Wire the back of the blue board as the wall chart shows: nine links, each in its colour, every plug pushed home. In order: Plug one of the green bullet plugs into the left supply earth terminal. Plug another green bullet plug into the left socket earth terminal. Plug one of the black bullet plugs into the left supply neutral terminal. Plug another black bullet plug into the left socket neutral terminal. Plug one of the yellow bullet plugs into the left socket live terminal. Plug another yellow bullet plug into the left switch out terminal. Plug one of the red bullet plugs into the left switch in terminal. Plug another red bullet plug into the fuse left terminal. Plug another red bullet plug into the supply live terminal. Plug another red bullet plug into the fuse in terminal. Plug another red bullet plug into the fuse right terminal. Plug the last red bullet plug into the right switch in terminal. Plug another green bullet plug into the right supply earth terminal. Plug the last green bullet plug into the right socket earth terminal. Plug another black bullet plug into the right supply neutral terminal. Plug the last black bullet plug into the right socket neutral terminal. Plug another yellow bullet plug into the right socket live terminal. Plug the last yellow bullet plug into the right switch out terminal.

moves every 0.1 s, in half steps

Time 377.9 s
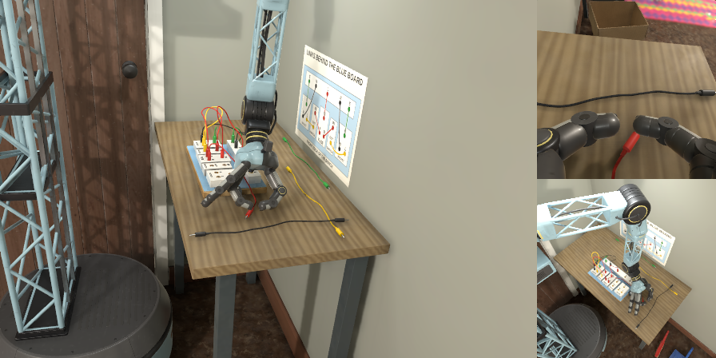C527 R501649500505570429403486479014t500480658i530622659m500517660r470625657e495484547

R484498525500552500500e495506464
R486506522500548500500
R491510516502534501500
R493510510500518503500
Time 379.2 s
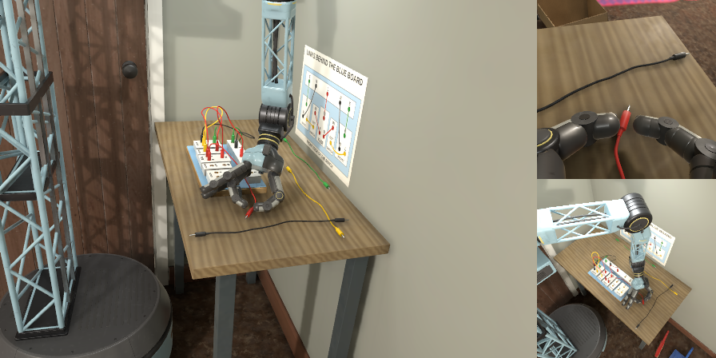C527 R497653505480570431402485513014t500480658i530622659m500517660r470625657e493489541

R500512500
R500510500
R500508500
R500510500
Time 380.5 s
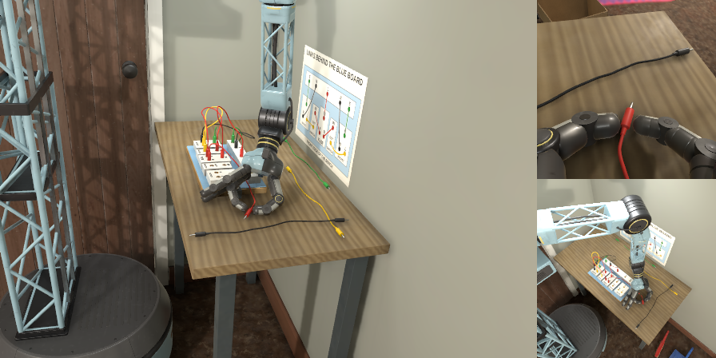C527 R497655505481570431402486513013t500481658i530622659m500517660r470625657e493492542

Rm500495500
Rt500504500i500503497m500495500
Rt500502498i500503497m500494496r500499501
Rt500507495i500499500m500485491r500495504
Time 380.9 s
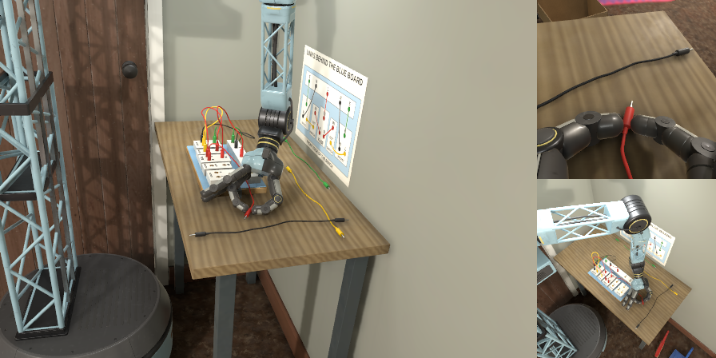C527 R497655505481570431402485513007t500484658i530621660m500514661r470625657e493492542

Rt500512492i500496503m500478485r500493506
Rt500513492i500493505m500477485r500493506
Rt500513493i500494504m500477485r500492506
Ri500497502r500492506
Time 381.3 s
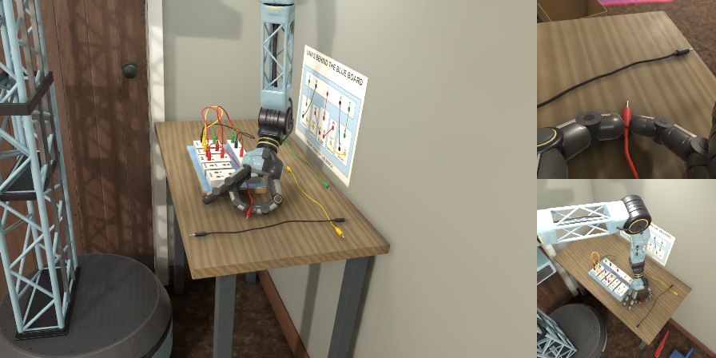C527 R497655505480570431402485513004t500485656i530609669m500513660r470619662e493492541

Ri500499500r500492506
Rm500476484r500492506
R500500500
R500496500
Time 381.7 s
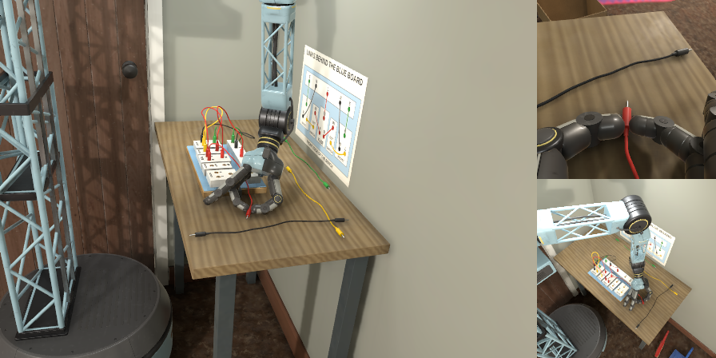C527 R497655505480570432402484513004t500486657i530603673m500513660r470615665e493492541

R500490500i500505497r500492505
R500480503r500492505
R502472507r500492505
R502466514r500492505
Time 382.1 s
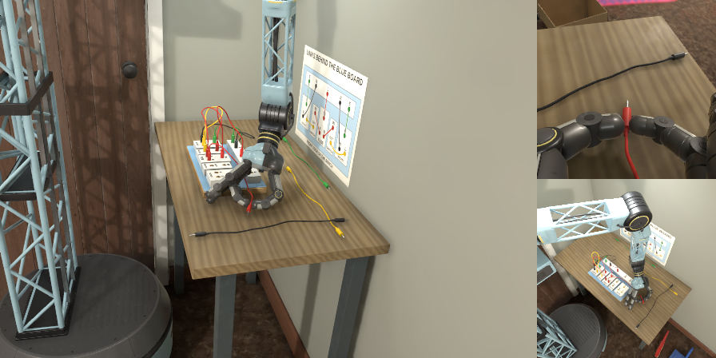C527 R497651505481570431402485513004t500486657i530607671m500513660r470607671e494488542

R501466516
R500478510
hold
hold
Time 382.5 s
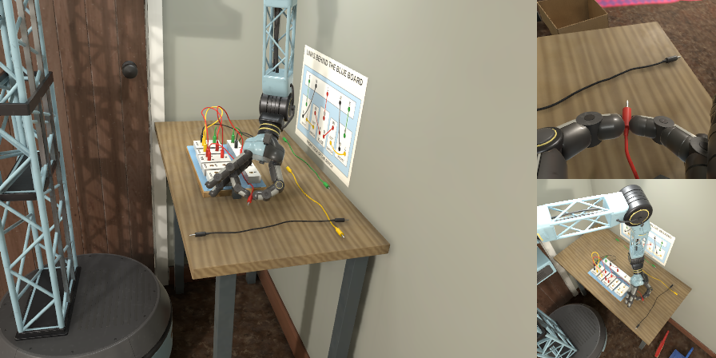C527 R497646508481570431402486513004t500486657i530608671m500513660r470601674e494483543

hold
R500516493e497516490
R500530487e495530486
R498536486
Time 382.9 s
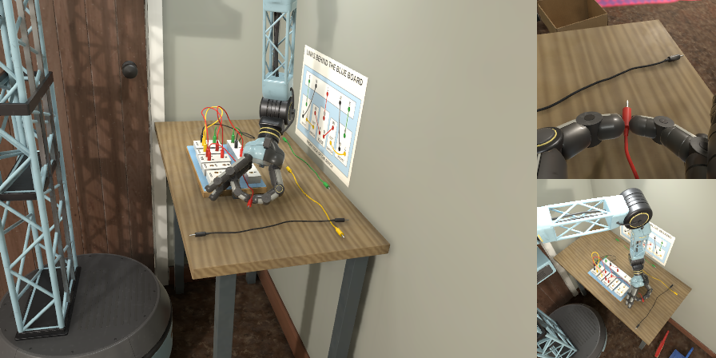C527 R497648507481570431402485513004t500486657i530608671m500513660r470600675e494486542

R498530489
R499522494
R498516499
hold
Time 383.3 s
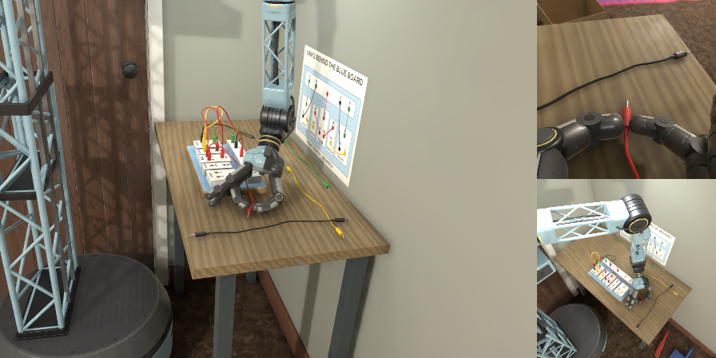C527 R497653505479570432402483513004t500486657i530608671m500513660r470603673e493491541

hold
hold
hold
R500500500500500500500
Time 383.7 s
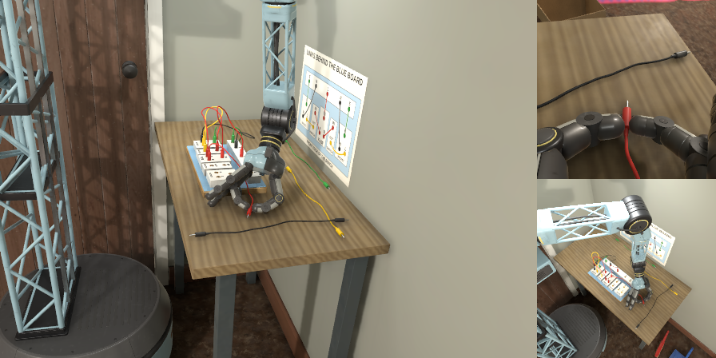C527 R497654505478570432402482513004t500486657i530608671m500513660r470603673e493491540

hold
hold
hold
hold
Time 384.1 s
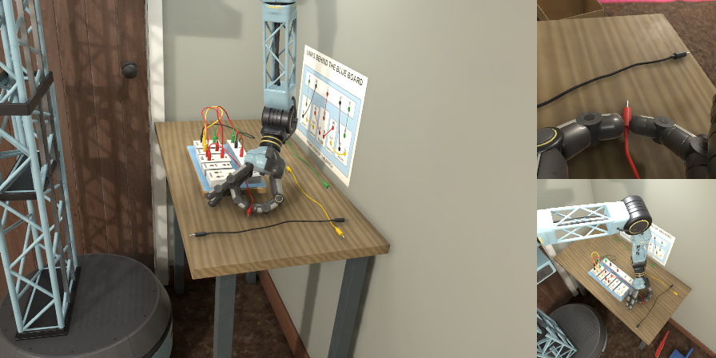C527 R497654505477570432403481513004t500486657i530608671m500513660r470602674e493491540

hold
R500500500500500500500
Rt500512494m500476483r500499500
hold
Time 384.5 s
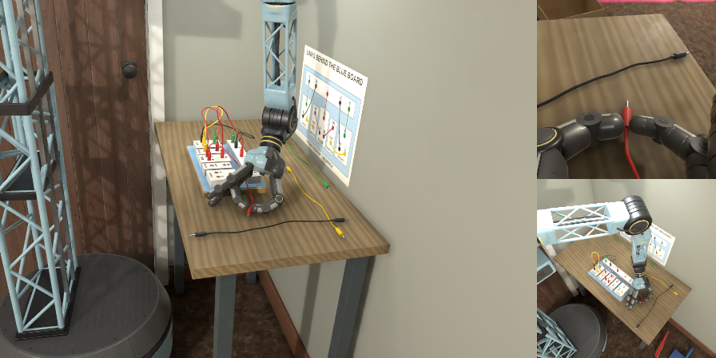C527 R497654505477570432403480513004t500486657i530608671m500513660r470602673e493491540

Rr500498501
Rt500511494m500478484r500497501
R500502500499500494500t500505498m500489494r500498501
R497506500497500490500t500499500m500499500r500501500
R497508500497502490500m500501500r500500501
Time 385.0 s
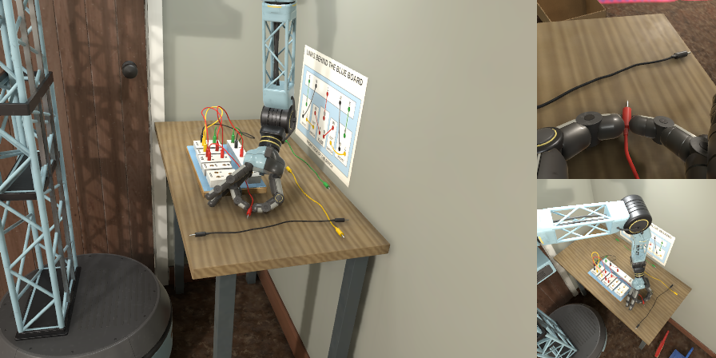C527 R497654505479570432402483512005t500485657i530608671m500513661r470604672e493491541

Rr500498501
Rt500499499m500501499
R496506499499500494500t500498499m500501499
R497506500t500494500i500503498m500505499r500499500
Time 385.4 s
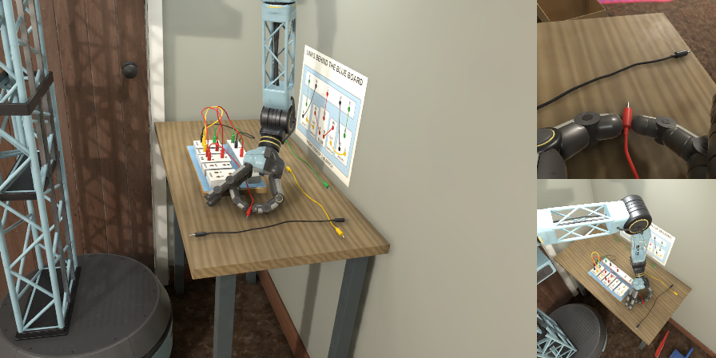C527 R497654505479570432402483513009t500483657i530608671m500515661r470606671e493491541

Rt500493501i500508494r500506496
Rt500496501i500511492r500511493
Rt500499501i500508494m500501500r500514490
R498498499508506493500i500506495r500513490
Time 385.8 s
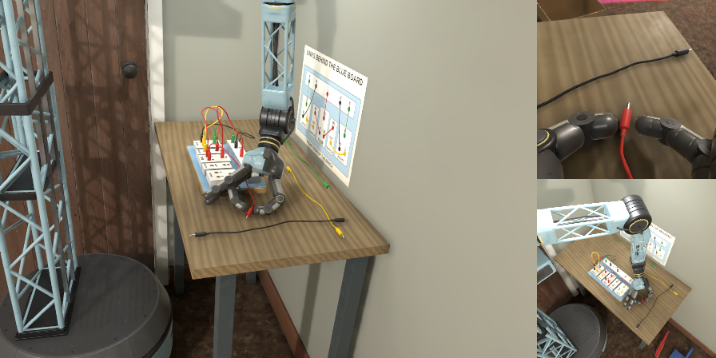C527 R497655505480570432402484513018t500478657i530615665m500519660r470616664e493491541

R500492497520512490500i500505496r500511491
R499488494528518489500i500505496r500506494
R498488496532518491500r500501499
R502490497524512495500i500505496r500501499
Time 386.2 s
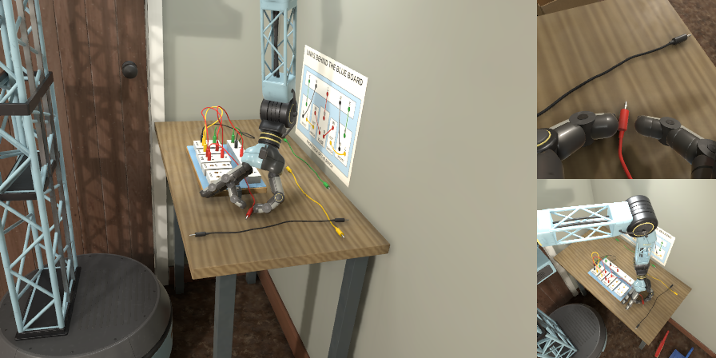C527 R497653505478582448403488521017t500479658i530620661m500519660r470623658e491482528

R501496498511506498500i500505496r500503497
Rr500503497
hold
hold
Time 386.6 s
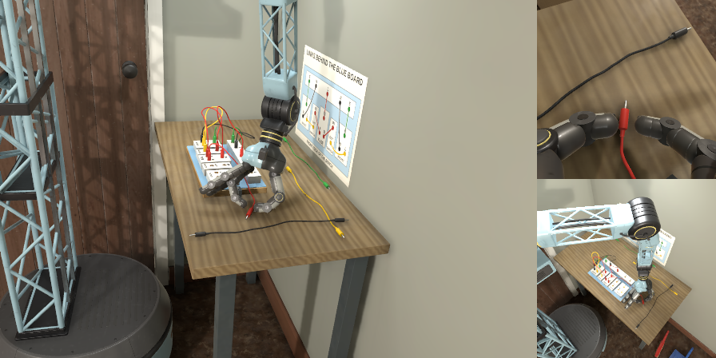C527 R497653505477585453404487523017t500479658i530624658m500519660r470623659e490481524

R500502500503502502500
R502504501509506504500
R503506500511506506500
R501504498508504506500
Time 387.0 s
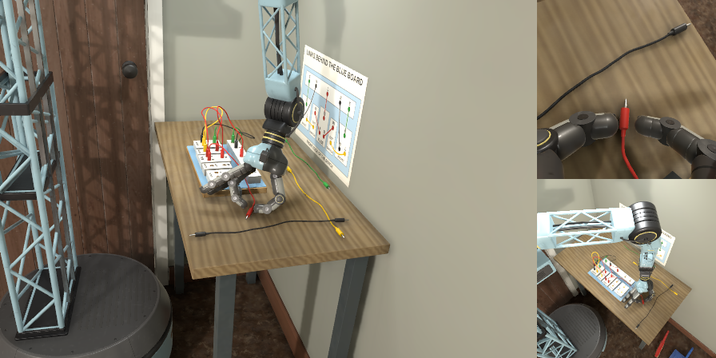C527 R497653505473587457405483526017t500479658i530625657m500519660r470623659e488482518

R500502500505504504500
hold
hold
Rr500502498
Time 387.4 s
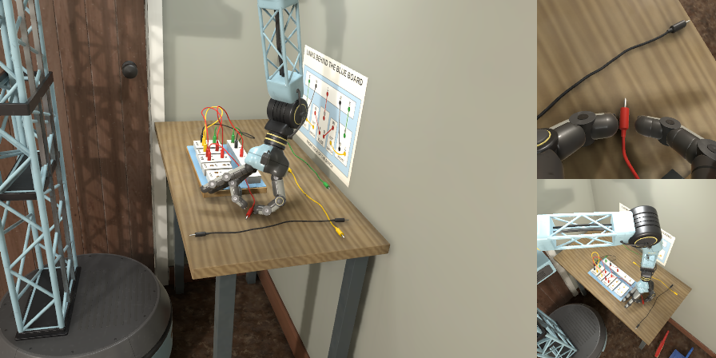C527 R497654505471587460406481527017t500479658i530625657m500519660r470623659e487482516

R502502501t500504500m500496500
Rt500505500m500495500
R500500500m500495500
Rt500504500m500495500
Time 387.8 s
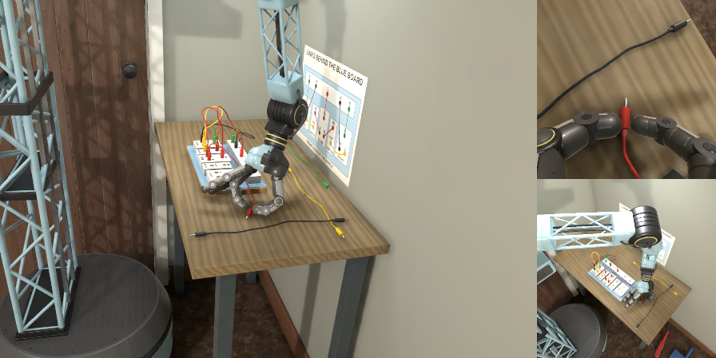C527 R497654505471587460406481527009t500483658i530625657m500515660r470622660e487483516

Rt500503500m500495500
R500496500t500503500m500495500
R500490500t500504500m500495500
R500480503t500502499i500499500m500496498
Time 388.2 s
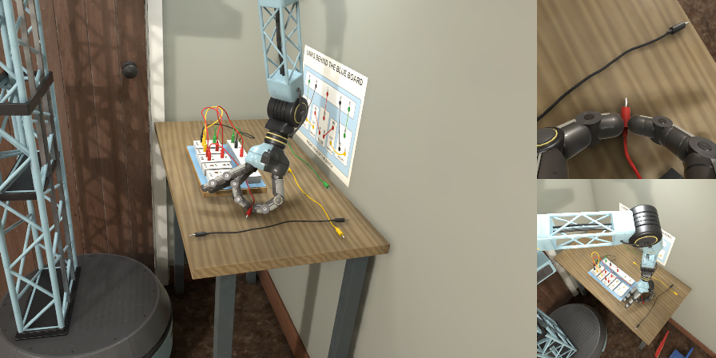C527 R497652505472587460405481527003t500485659i530625657m500511661r470622660e487482516

R501472508t500507495i500495504m500487492r500499500e502474497
R504466515t500512491i500493506m500479485r500496503e502468501
R506464515t500514490i500492506m500477483r500493506e502470504
R503478510t500516490i500492506m500475483r500494505e503480502
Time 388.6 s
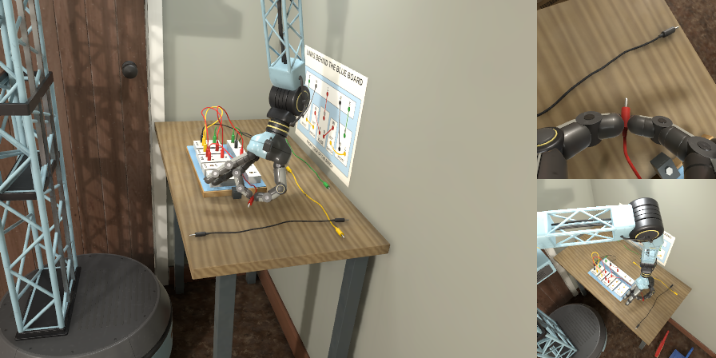C527 R498646507472587460405482527003t500485658i530618662m500511661r470615666e487475517

R500492503i500492506r500495503e500494500
Ri500492505r500496503e500502500
Ri500492505r500498502
Ri500492505
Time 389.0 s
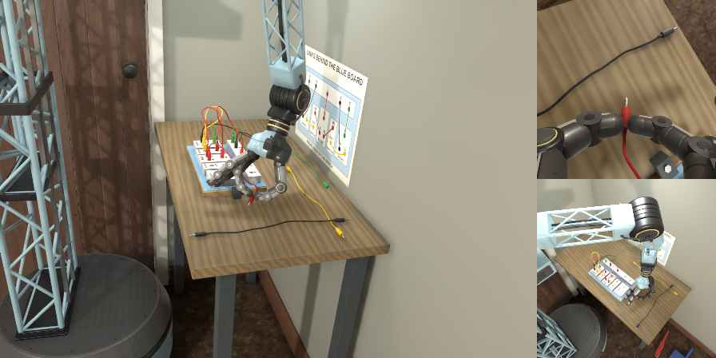C527 R498645508472587460405481527003t500485659i530607669m500511661r470608670e487474517

Ri500492505
Ri500492505r500498501
R496490505502496497500i500492504r500496502
R491472516506488492500
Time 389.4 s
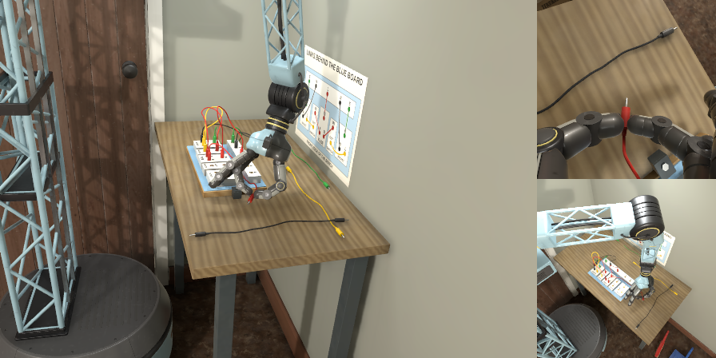C527 R498644509474588460405483524003t500485659i530598675m500511661r470605672e487473517

R484450528510480487500t500516489i500496502r500496502e498422509
R477434540516470485500i500497501r500495503e493398510
R474428548523464482500e492388527
R471442548529468484500
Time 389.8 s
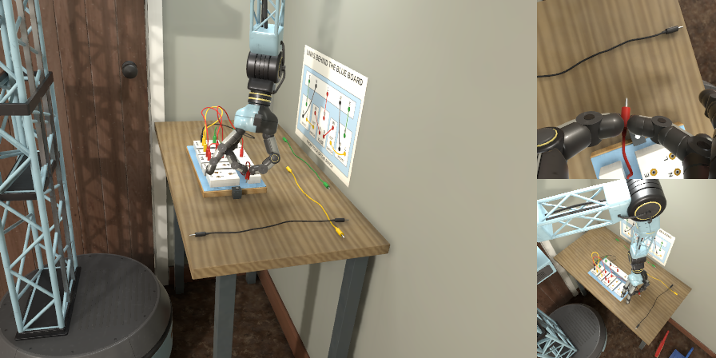C527 R493630518493595469400493500003t500485659i530594676m500511661r470600674e487453521

R474456545534474488500
R472466537534478491500
R474472535539482492500
R476480539548486493500
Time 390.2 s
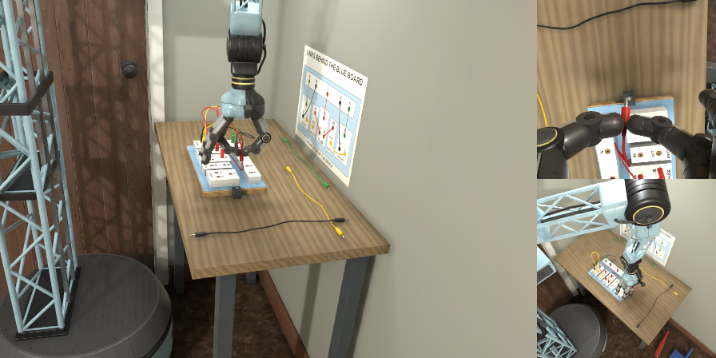C527 R488623528503600495401502484003t500485659i530594676m500511661r470600675e478441508

R477486540556490495500
R481488536557492498500
R483494532552494501500
R486498535548494506500
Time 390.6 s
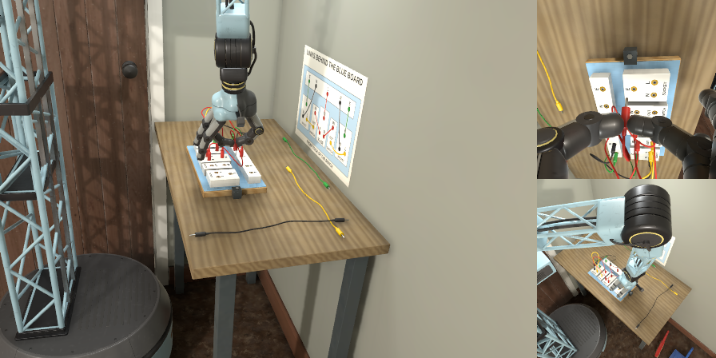C527 R483620537502594533402509481003t500485659i530594676m500511661r470600675e468441492

R487502538548492509500
R484506538548490513500
R481510538547490518500
R482522541544490518500
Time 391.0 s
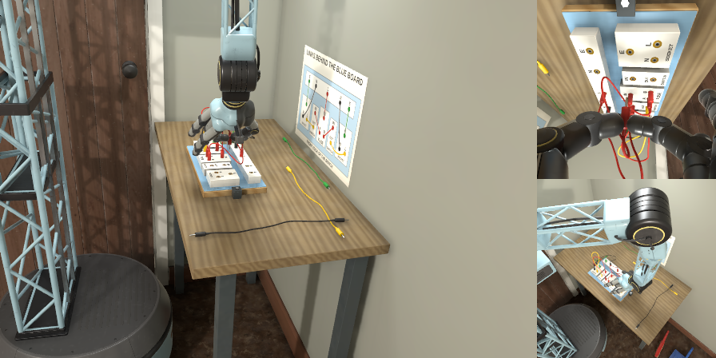C527 R478621546489578562403505477003t500485659i530594676m500511661r470600675e474449497

R483550542538494516500e537610528
R484572538530496513500e534624531
R491570526518498506500e518602516
R497552510
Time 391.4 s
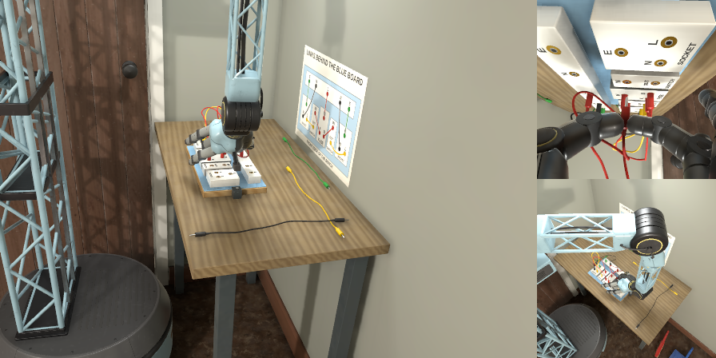C527 R475634553481564574403502474003t500485659i530594676m500511661r470600675e481472502

R500528500501502498500
hold
hold
hold
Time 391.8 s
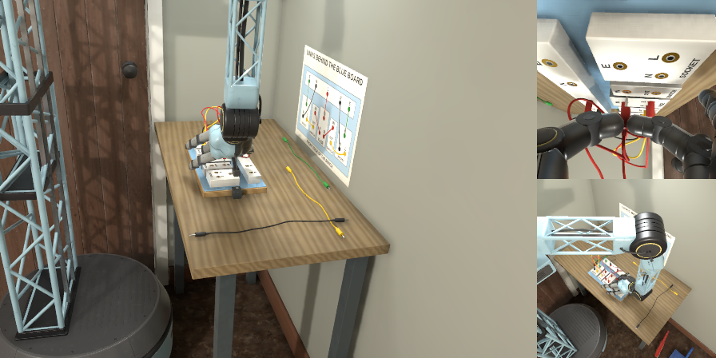C527 R475636553482564575403502475003t500485659i530594676m500511661r470600675e480476502

hold
R501504498
R503508500501498498500
hold
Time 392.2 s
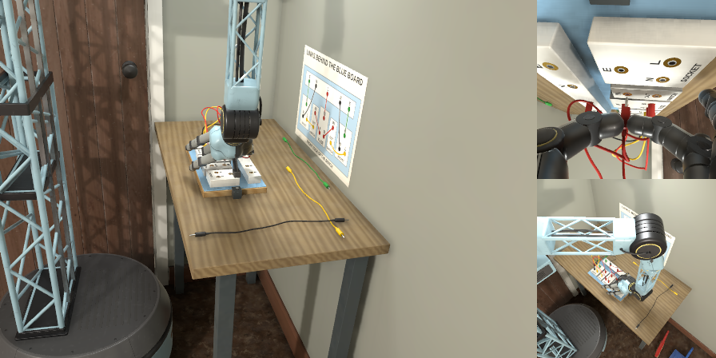C527 R476637553482564575403503474003t500485659i530594676m500511661r470600675e480476502

R500500500
R500502500
R500506500
R500508500
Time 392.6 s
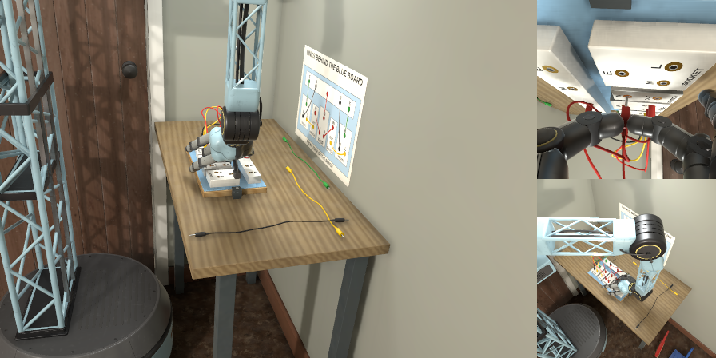C527 R476638553482564575403503474003t500485659i530594676m500511661r470600675e480477502

R500508500
hold
R500502500
hold
hold
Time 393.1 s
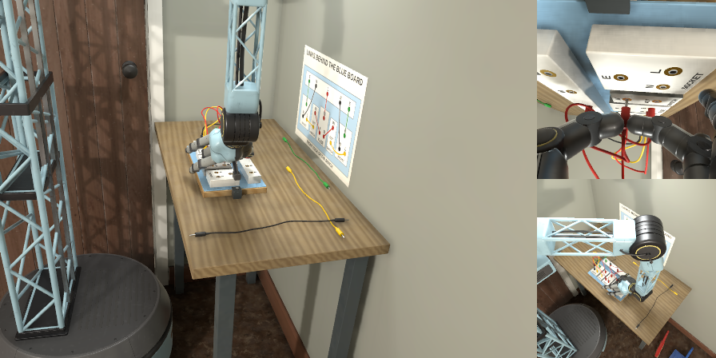C527 R476639553482564575403503474003t500485659i530594676m500511661r470600675e480478502

R500504500500498497500
R500508500
R500510500
R500510500
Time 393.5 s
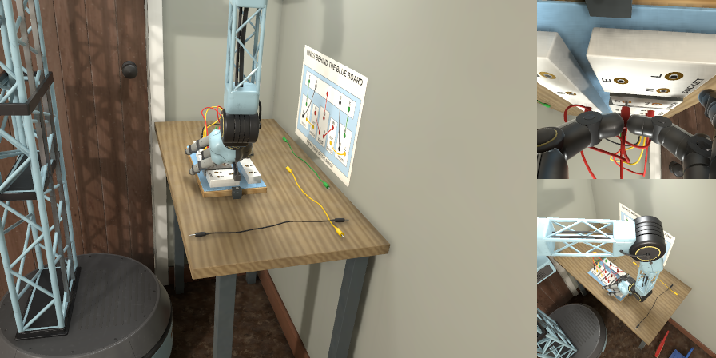C527 R475639553482564575404504473003t500485659i530594676m500511661r470600675e480479502

hold
hold
Rt500513492m500481488
R502502501t500504498m500493497
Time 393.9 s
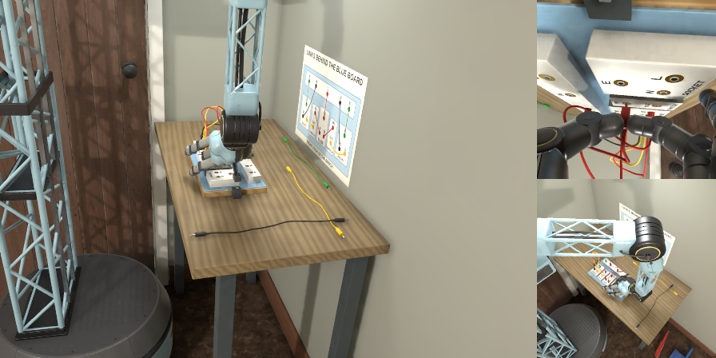C527 R475640553482564575404504473003t500485659i530594676m500511661r470600675e480480502

Rt500499500m500500501
R502500501496500499500m500501500
R500494503480502497500t500499500
R498484506462506494500t500498500m500502499
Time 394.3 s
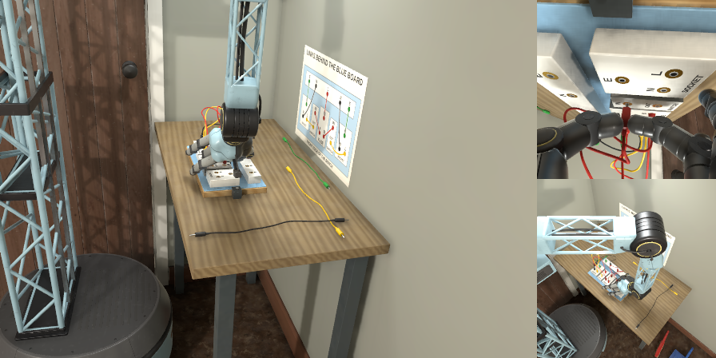C527 R476639553484571568403503474005t500484659i530594676m500512661r470600675e481476503

R498478509452506494500t500496500m500504500e524406561
R497478508449506494500t500494500i500510495m500507500r500508495e531410586
R498484506462504497500t500497499i500517491m500505499r500514491e521438566
Ri500517491m500503499r500519487e508472529
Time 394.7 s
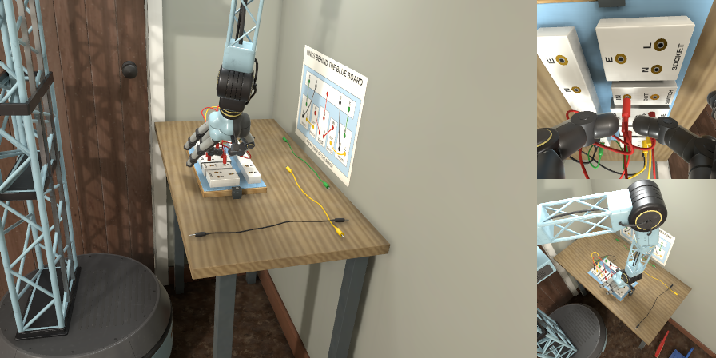C527 R475636554489589545403500478014t500480659i530606671m500517660r470608669e486459516

Ri500516490r500515490
Ri500514490r500512491
Ri500512491r500507494
hold
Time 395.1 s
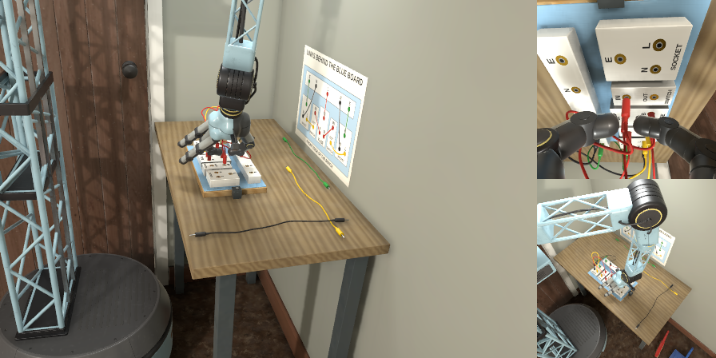C527 R475636554489589545403500477015t500480658i530623659m500518660r470622659e486458517

Rt500503500i500504496m500498500r500503497
Rt500505500m500495500
R500500500498500499500t500505500
Rt500504500i500503497m500495500
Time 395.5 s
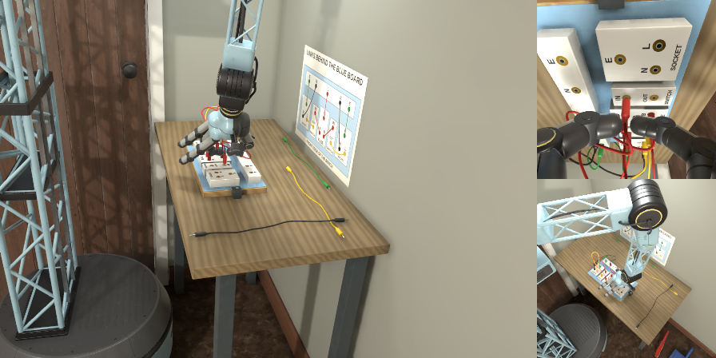C527 R475636554489589544403500477008t500483658i530621660m500514660r470622660e486458516

Rt500504500m500495500
Rt500504500m500495500
Rt500504500m500495500
R500506500t500504500m500495500
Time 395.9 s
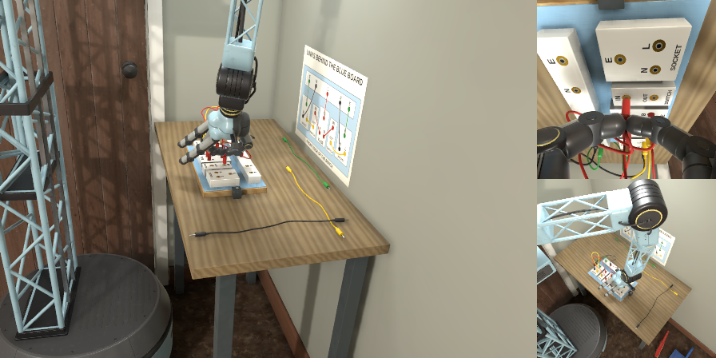C527 R475636554490589544403500477000t500487658i530621661m500509661r470622660e486458516

R500512500t500504500m500495500
R500514500t500501499m500497499
R500516500t500506496i500502499m500490494r500501499
R499520502t500504497i500500499m500493496r500499500
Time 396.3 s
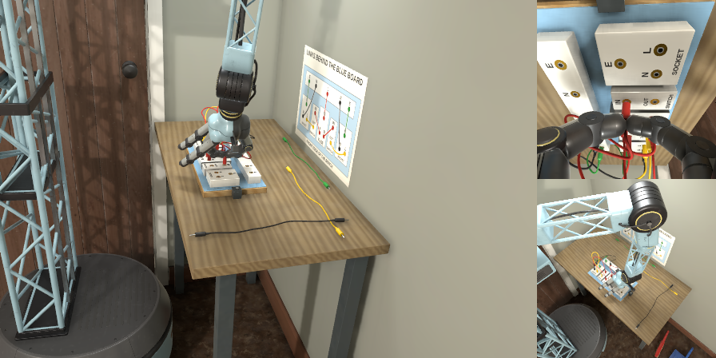C527 R476638553490589544403500477000t500487658i530621660m500509660r470621661e486460516

R499520502t500504498i500499500
Ri500497503r500500499
Ri500496503
hold
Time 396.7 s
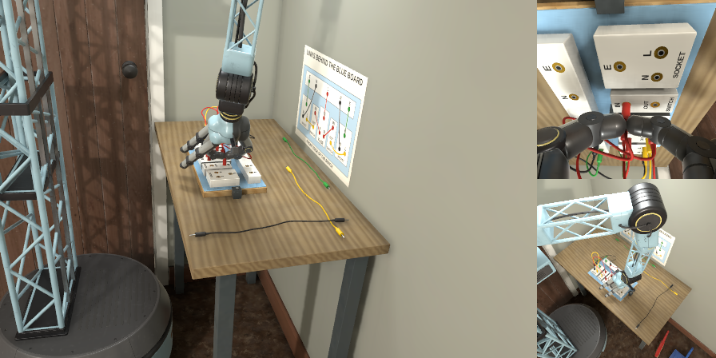C527 R476639553490589544403500477000t500487657i530617663m500509660r470615665e486461516

hold
R499506502i500501500m500493498r500505496
R500498500t500500499i500503498m500498499r500509493
R504482485t500496500i500506495m500504500
R508460466t500493501i500506495m500508500r500508493
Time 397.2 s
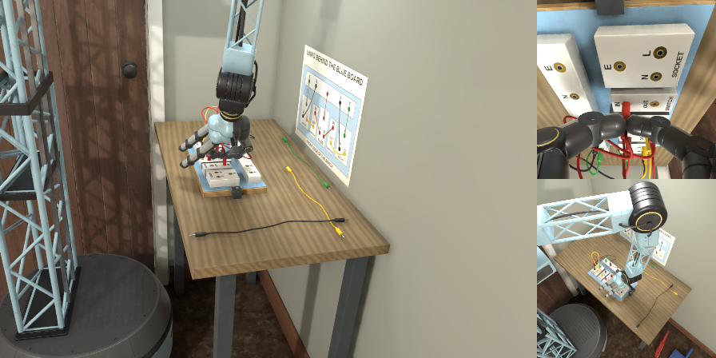C527 R476637552490589544403500477000t500487657i530617663m500509660r470621661e486460516

R514438435500502500500t500494500i500505496
R519424414499508502500t500496500i500505496
R518406429495532506500t500498500i500505496
R514392461494556511500i500503497
